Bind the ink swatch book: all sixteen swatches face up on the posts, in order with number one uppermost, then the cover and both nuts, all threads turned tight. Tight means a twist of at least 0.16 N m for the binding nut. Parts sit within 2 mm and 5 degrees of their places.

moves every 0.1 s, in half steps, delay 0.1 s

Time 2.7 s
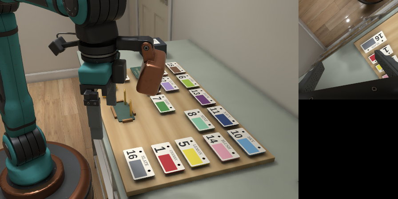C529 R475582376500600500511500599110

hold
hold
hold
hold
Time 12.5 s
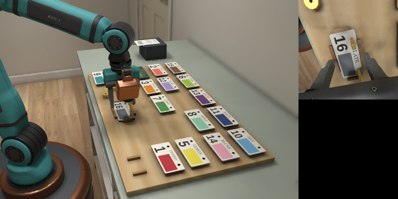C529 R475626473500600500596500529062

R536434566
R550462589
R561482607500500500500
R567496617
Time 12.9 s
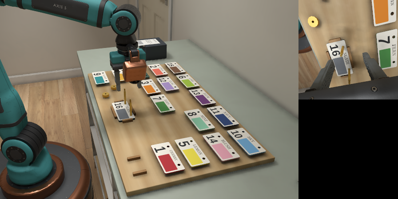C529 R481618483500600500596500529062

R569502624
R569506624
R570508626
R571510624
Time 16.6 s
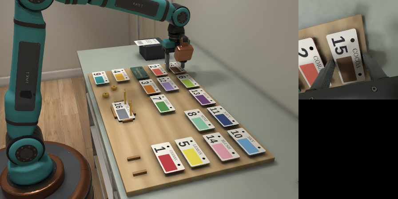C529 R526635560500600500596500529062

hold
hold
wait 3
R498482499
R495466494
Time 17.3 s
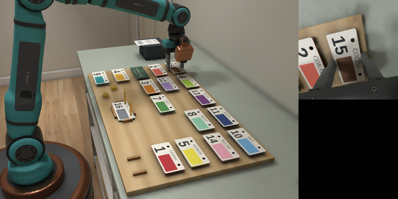C529 R526635560500600500596500529054

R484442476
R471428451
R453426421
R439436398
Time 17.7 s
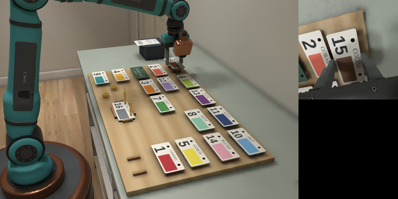C529 R523625554500600500596500529054

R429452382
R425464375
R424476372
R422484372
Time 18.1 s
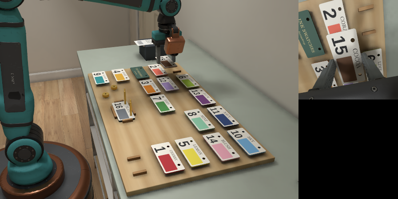C529 R512618535500600500596500529054

R423492370
R423496370
R423498370
R423498370
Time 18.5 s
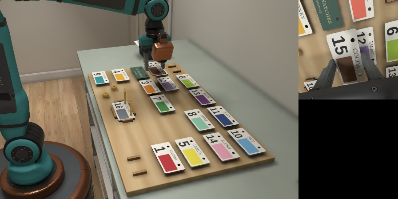C529 R501618517500600501596500529054

R423498370
R423498370
R423500370
R425500370498500499500
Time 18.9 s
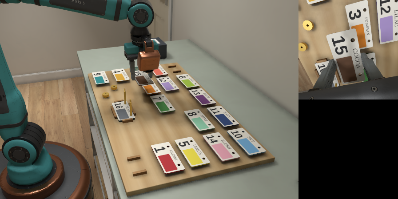C529 R489617496500600501596500529054

R429500378
R435500390
R449500415
R464500441
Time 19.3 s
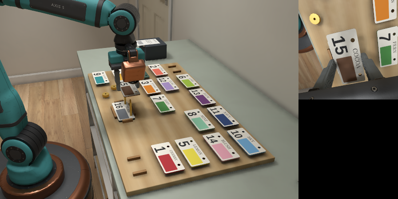C529 R478618477500600501596499529054

R479498466
hold
R495498494500500500500
hold
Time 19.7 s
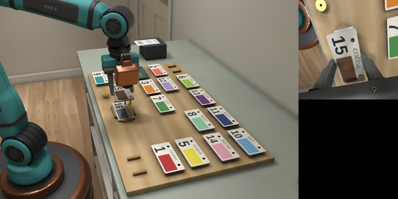C529 R474618471500600500596500529054

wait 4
R499498502
hold
hold
R498502501
R498508501
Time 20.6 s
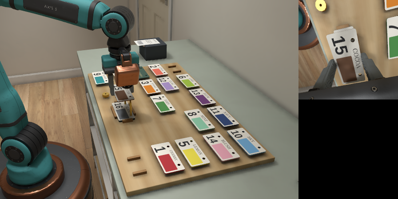C529 R475618471500600500596500529054

R498516501
R498524501
R499530502
R500534500
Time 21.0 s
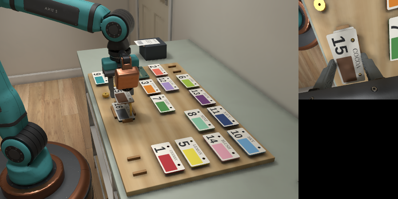C529 R474621472500600500596500529054

R500538500
R498542499
R498542501
R498540501
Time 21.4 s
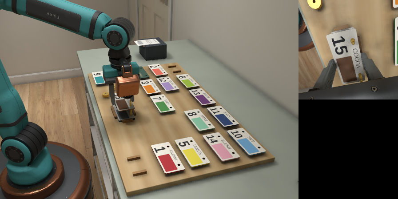C529 R475628471500600500596500529054

R498534501
R498526499500500500510
R498516499500500500508
hold
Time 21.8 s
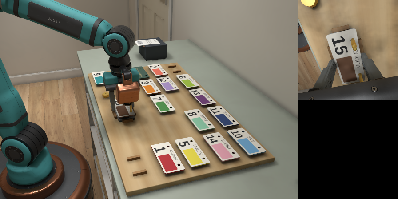C529 R474633472500600500596500529054

hold
hold
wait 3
R498482499
R501464498
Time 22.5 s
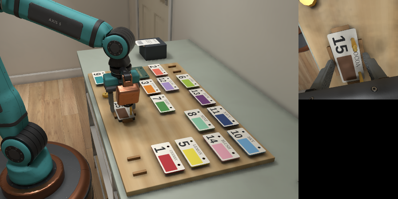C529 R474634471500600500596500529062

R513436491
R529416480
R558420459
R583438440
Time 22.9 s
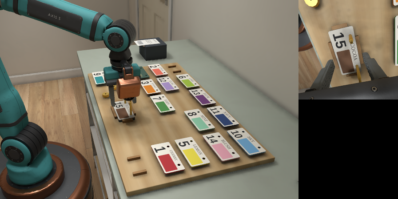C529 R477624470500600500596500529062

R604466425
R616486416
R621500413
R621506412
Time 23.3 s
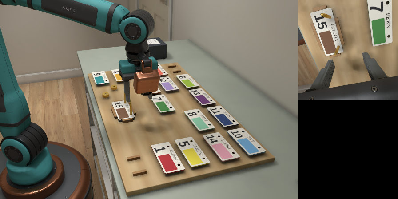C529 R494618458500600501596500529062

R621510412
R621514412
R621518413
R621520414
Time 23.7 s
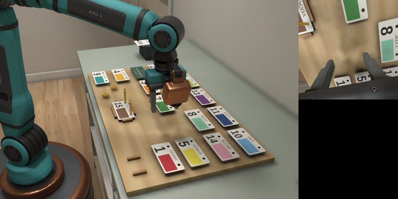C529 R514620444500600501596500529062

R620522415
R618524415
R612526421
R599526428
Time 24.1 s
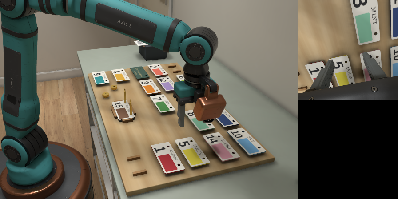C529 R533624430500600501596500529062

R578520444
R553514462
R529506482
hold
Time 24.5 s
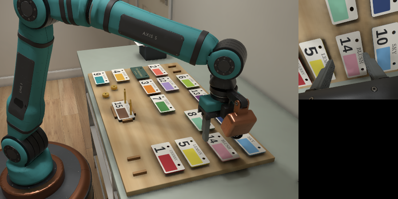C529 R545627421500600501596500529062

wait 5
R499496504
hold
hold
R499506502
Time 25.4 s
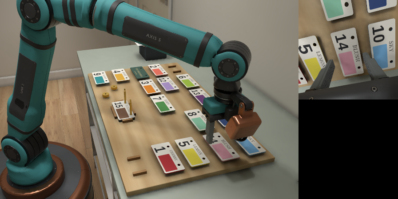C529 R547628420500600500596500529062

R501516502
R501528502
R501532504
R499526504
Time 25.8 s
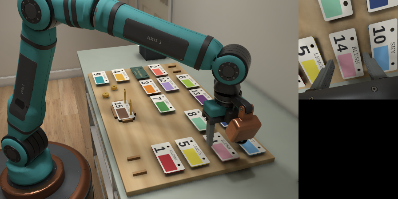C529 R547632420500600500596500529062

R497518503
R498508501
hold
hold
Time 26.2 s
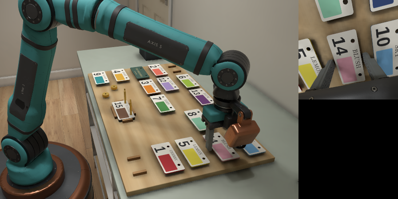C529 R547634421500600500596500529062

R499498502498500499482
hold
hold
R499498502500500500500
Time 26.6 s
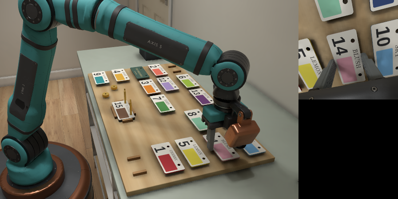C529 R547634421500600500596500529054

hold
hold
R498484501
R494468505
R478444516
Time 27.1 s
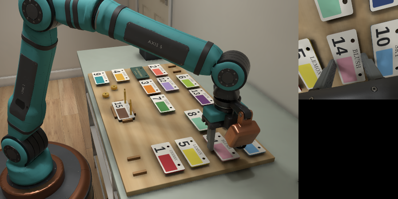C529 R547634421500600500596500529054

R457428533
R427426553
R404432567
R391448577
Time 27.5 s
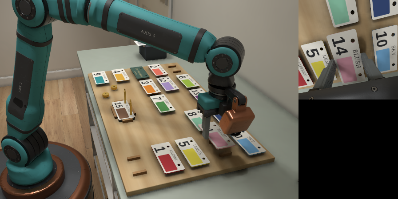C529 R540624426500600500596500529054

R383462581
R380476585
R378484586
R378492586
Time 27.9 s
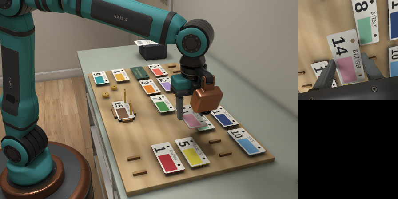C529 R524618437501600500596500529055

R377496588
R377498588
R378498586
R378498586
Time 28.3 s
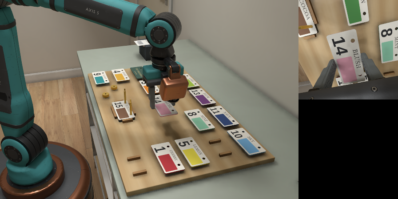C529 R502618452500600500596500529054

R380498585
R388500581
R399500572
R420500555
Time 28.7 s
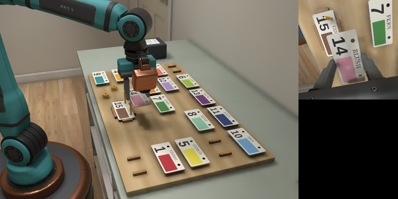C529 R483618466501600499596500529054

R445498538
R469498520
R484498510
hold
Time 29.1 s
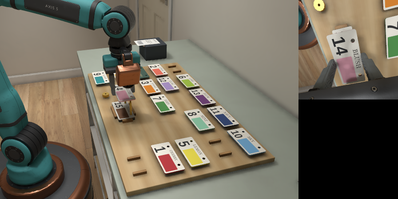C529 R475618472500600500596500529054

hold
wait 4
R499498498
hold
hold
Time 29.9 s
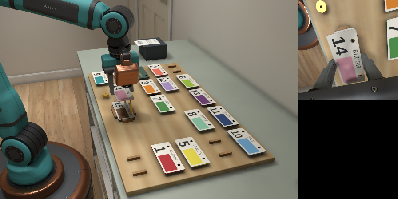C529 R474618472500600500596500529054

hold
hold
R498502499
R498508499
R498516499
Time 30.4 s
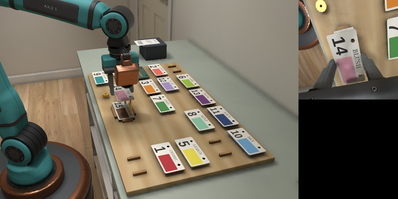C529 R474618472500600500596500529054

R498524499
R500530500
R500534500
R499538502
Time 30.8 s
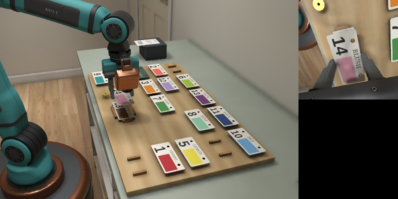C529 R475623472500600500596500529054

R498540501
R498542501
R498540499
R498536499
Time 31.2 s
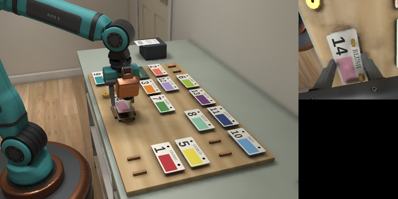C529 R474629472500600500596500529054

R498526499500500500510
R498516501500500500508
hold
hold
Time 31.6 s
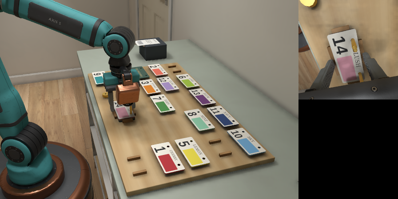C529 R474634472500600500596500529062

hold
hold
R498486499
R504474501
R523464507
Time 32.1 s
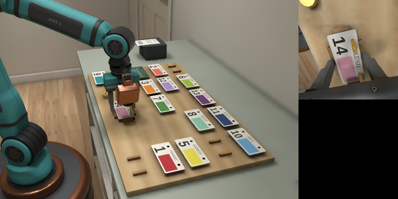C529 R474633472500600500596500529062

R550464515
R584474526
R609484533
R624492538
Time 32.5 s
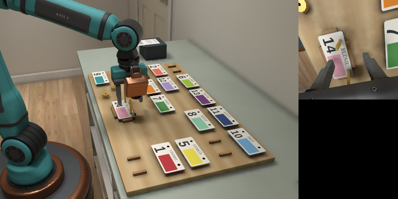C529 R483628474500600500596500529062

R630496540
R631498542
R632498540
R631498542
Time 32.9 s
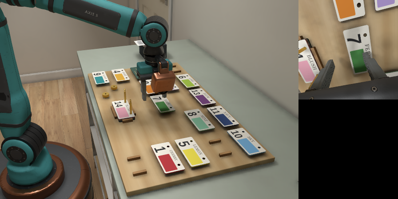C529 R507628481500600500596501529062

R632500540
R631500542
R630500540
R621500537
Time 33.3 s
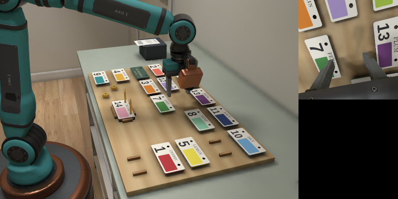C529 R526628487500600500596501529062

R605500532
R580500525
R553498518
R529498509
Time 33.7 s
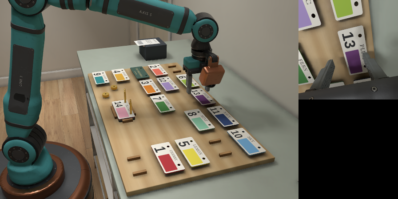C529 R542628492500600500596501529062

hold
hold
hold
hold
R500508500502500501500
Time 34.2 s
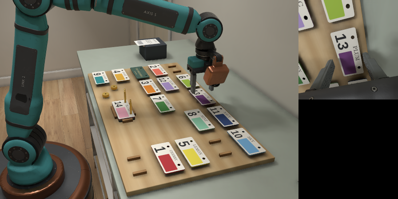C529 R545628493500600500596500529062

R499518502
R501528502
R499532502
R500526500
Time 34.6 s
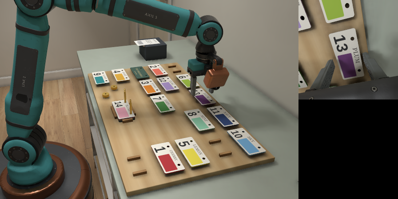C529 R545631493499600501596500529062

R500516500
R498508499
hold
hold
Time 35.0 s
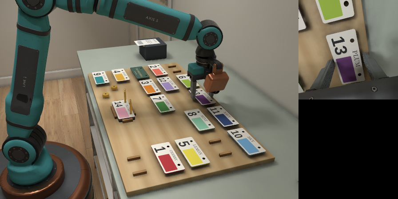C529 R545635493500600501596500529062

R498498499500500500482
hold
hold
hold
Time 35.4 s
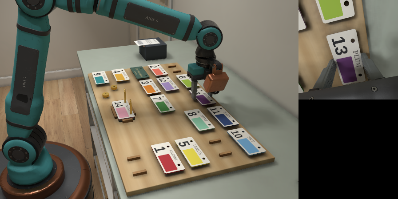C529 R545635493499600501596500529054

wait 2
R498484499
R494468498
R477446493
R454430486
R422428476501500498500
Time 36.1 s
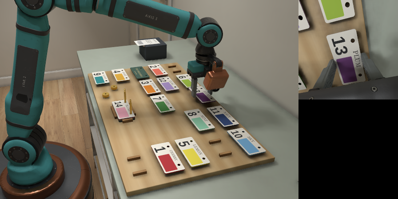C529 R544630493499600501596500529054

R395434468
R376450462
R368462460
R364476459
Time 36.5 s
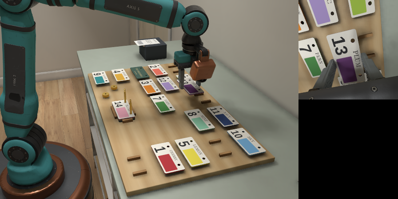C529 R530621489501600501596499529054

R362484458
R360490459
R360494457
R360498459498500499500
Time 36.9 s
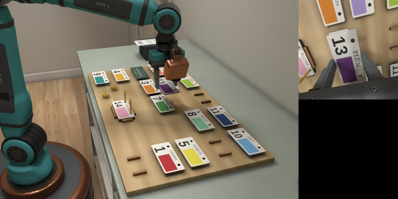C529 R506618481501600501596499529054

R364498459
R371500463
R387500466
R412500473
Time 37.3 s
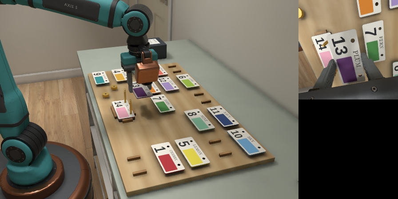C529 R484618475501600501596499529054

R439500481
R465498491
hold
R494498500
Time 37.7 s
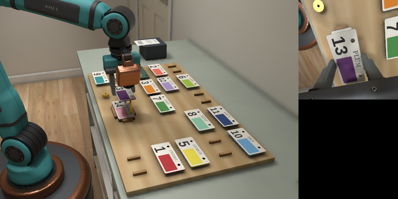C529 R475618472501600500596499529054

hold
hold
R498502499
R498506499
R498516499
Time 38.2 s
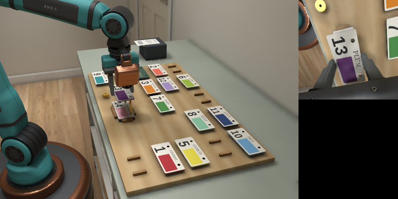C529 R475618472501600500596499529054

R498522499
R498528499
R498530499
R498536501
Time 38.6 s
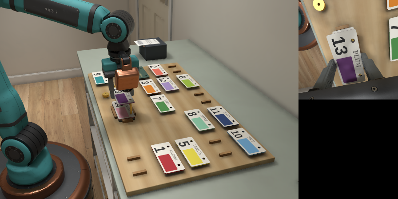C529 R474621471501600500596499529054

R498540501
R499542502
R500538500
R498532499
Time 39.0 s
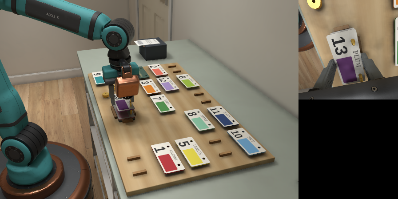C529 R474629472501600500596499529054

R498524499500500500510
R498514501500500500508
hold
hold
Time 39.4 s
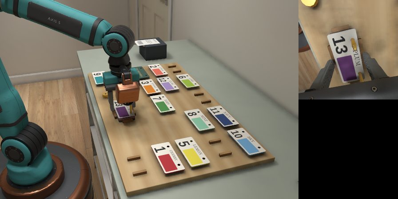C529 R474633472500600500596499529062

hold
R498498499
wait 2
R498484499
R501466502
R510434514
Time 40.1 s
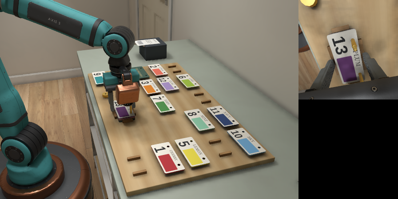C529 R474632472500600500596499529062

R522414530
R544416555
R563436580
R580466600
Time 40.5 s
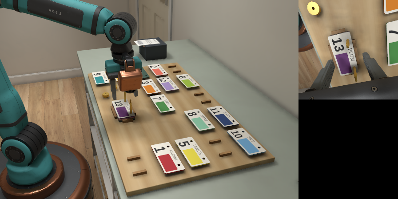C529 R479620477501600500596499529062

R589490611500500500500
R593508614
R594518617
R594528617
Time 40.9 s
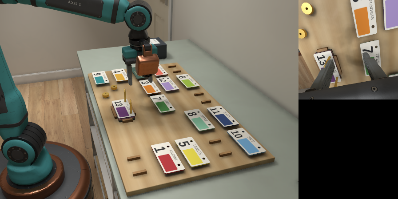C529 R493618494500600499596500529062

R593536614
R587540606
R578540595
R559534574
